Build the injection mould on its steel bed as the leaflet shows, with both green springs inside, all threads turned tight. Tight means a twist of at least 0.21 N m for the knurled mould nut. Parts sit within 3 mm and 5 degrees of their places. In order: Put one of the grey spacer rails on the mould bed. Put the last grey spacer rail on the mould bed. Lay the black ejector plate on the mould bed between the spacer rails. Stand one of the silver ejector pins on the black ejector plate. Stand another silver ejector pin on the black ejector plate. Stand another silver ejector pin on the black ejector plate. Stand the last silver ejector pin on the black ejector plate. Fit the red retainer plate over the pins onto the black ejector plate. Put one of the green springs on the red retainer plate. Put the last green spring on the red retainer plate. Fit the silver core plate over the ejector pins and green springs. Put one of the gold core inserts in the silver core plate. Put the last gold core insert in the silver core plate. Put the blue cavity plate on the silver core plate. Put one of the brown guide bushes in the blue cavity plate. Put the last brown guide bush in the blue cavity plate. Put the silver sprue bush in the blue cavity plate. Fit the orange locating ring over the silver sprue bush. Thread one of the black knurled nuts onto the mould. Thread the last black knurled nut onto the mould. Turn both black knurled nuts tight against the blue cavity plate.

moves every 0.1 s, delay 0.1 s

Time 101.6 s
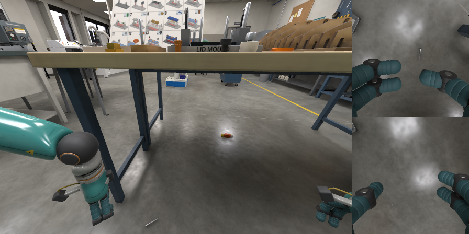C528 R591594273500600499548501588070t500456645i512543647m488543647e634486239 L445604296500600499453501588020t500519630i512482631m488482630e384505282 E508528

R500522500e501522500 L500522500e499525497
R500522500e501522501 L500522501e499525497
R500520501e501521501 L500520500e499524498
R500519500e501520501 L500519500e498523499
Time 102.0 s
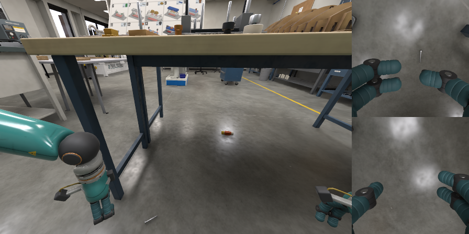C528 R591594273500600499548501588070t500456645i512543647m488543647e634486239 L445604297500600499453501588020t500519630i512482631m488482630e383507282 E508528

R500521500e501522501 L500521500e499525498
R500522501e501523501 L500523500e499526498
R500522500e501523501 L501523500e499526498
R500521500e502521501 L501520500e498525499
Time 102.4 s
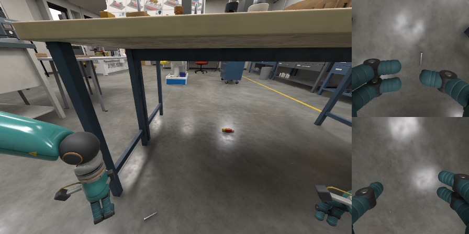C528 R591594274500600499548501588070t500456645i512543647m488543647e635487240 L445605297500600499453501588020t500519630i512482631m488482630e383509281 E508528

R500522500e502522502 L500521500e498525498
R500522500e502522502 L499522500e498526498
R500522500e502523502 L500523500e498527498
R500520501e502521502 L500520500e498526499
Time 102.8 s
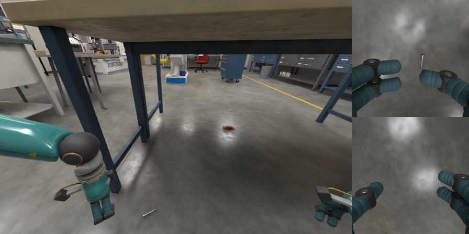C528 R591594273500600499548501588070t500456645i512543647m488543647e636487240 L445604297500600499453501588020t500519630i512482631m488482630e382511280 E508528

R500520500e502521502 L500520500e497525499
R500520500e502521501 L500520500e498526498
R500521500e502522501 L500521501e498527497
R501520501e502521502 L501520501e498527497
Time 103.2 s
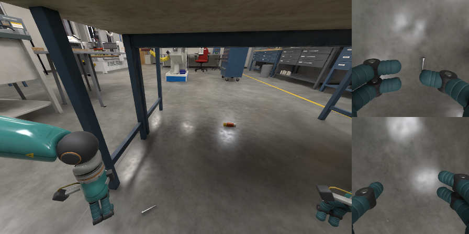C528 R591593273500600499548501588070t500456645i512543647m488543647e636486240 L445603296500600499453501588020t500519630i512482631m488482630e381512279 E508528

R500520501e502521502 L500520500e498527497
R500519500501500500500e502520502 L500519500e497526497
R500516500e503517502 L500516501e497524497
R500512501e503514502 L500512500e497521497
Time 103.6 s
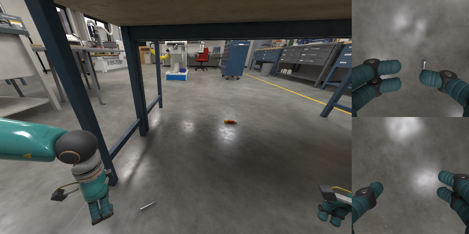C528 R591592272500600500548500588070t500456645i512543647m488543647e637485240 L445602296500600499453501588020t500519630i512482631m488482630e380513276 E508528

R500509501e502511500 L500509500501500500500e498517495
R500506500e501508499 L500506500e499512493
Re500504498 Le501508493
L500502500
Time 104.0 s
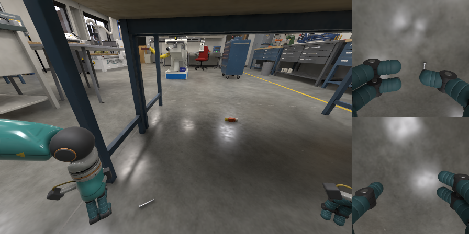C528 R590589272500600500548500588070t500456645i512543647m488543647e638483240 L445599295500600500453500588020t500519630i512482631m488482630e379514274 E508528

hold
hold
hold
L506509507
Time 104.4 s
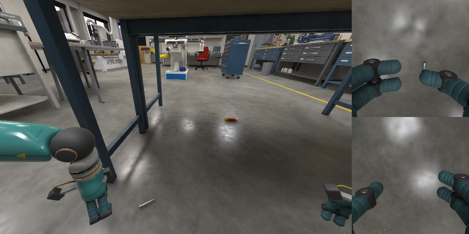C528 R591590272500600500548500588070t500456645i512543647m488543647e638483239 L445600295500600500453500588020t500519630i512482631m488482630e379514273 E508528

L511519516
L516528523
L520533528
L522536530500499500500
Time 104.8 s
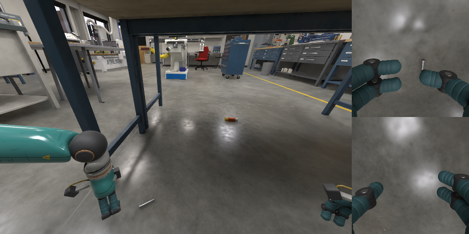C528 R591590272500600500548500588070t500456645i512543647m488543647e638483240 L450609303500600500453500588020t500519630i512482631m488482630e389523277 E508528

L522537531
L521537530
L519538528
L514539521
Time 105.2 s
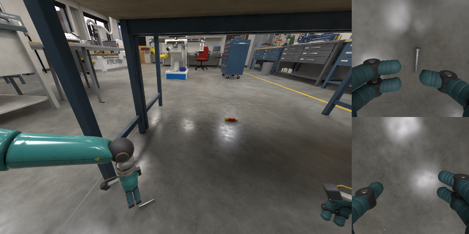C528 R590590272500600500548500588070t500456645i512543647m488543647e638483240 L460625316500600499452501588020t500519630i512482631m488482630e406532283 E508528

L510539514
L505533507
L501525503
L499514501
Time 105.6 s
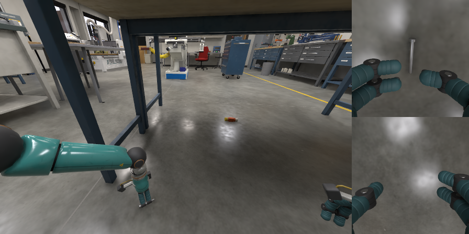C528 R590590272500600500548500588070t500456645i512543647m488543647e638483240 L464640322500600500452500588020t500519630i512482631m488482630e419537284 E508528

hold
hold
L500500499
hold
hold
